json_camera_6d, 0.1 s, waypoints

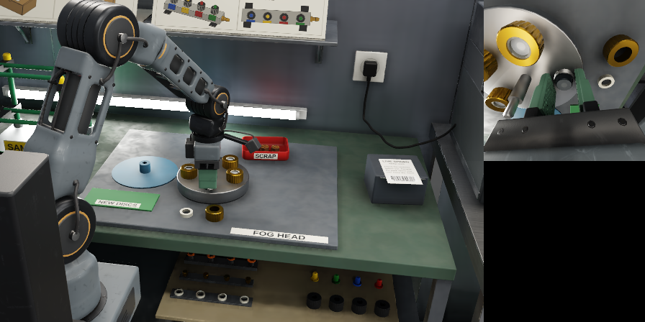R -75 39 1286, -2 88 47, 0 47 -88, 31. Base. Camera 698, 3 -88 -47
{"arm": {"position": [-0.075, 0.039, 1.286], "rotation": [1.000, 0.018, 0.012, 0.002, 0.471, -0.882], "gripper": 0.031}, "base": [0.000, 0.000, 0.000]}

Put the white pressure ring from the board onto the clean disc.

{"arm": {"position": [-0.075, 0.030, 1.281], "rotation": [1.000, 0.019, 0.014, 0.003, 0.476, -0.880], "gripper": 0.031}, "base": [0.000, 0.000, 0.000]}
